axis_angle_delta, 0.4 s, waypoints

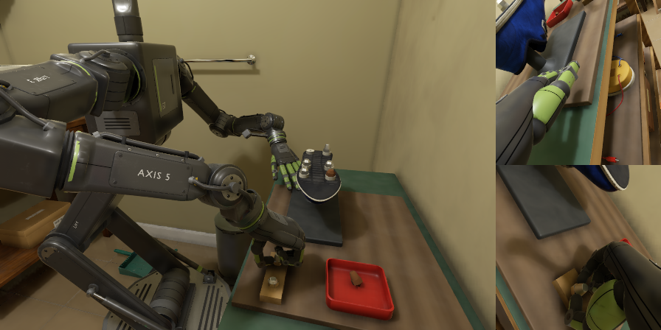R 397 -359 23, 1 1 -100, 95 31 1, 6, tips 17 31 106, 18 60 108, 6 43 74, -10 40 66, -21 39 60. L 430 38 -3, 5 -15 -99, -31 94 -16, 28, tips 56 -104 74, 27 -141 101, 4 -153 102, -18 -145 97, -40 -123 85. Base. Camera 364 -771 400, -5 92 -38, 100 5 -2

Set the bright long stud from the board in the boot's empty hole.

right position: 0.0 0.0 0.0; rotation: -0.15 0.06 -0.99 0.5; gripper: 0.1; thumb: 0.1 0.3 -0.2; index: 0.1 -0.4 -0.3; middle: 0.0 0.0 -0.3; ring: 0.0 0.0 -0.3; little: 0.1 0.0 -0.3
left position: -0.3 0.4 -1.3; rotation: 0.86 0.51 -0.08 4.3; gripper: 1.3; index: 0.0 -0.3 -0.4; middle: 0.1 2.3 2.0; ring: 0.0 0.0 0.0; little: 0.0 0.0 0.0
base: 0.0 0.0 0.0
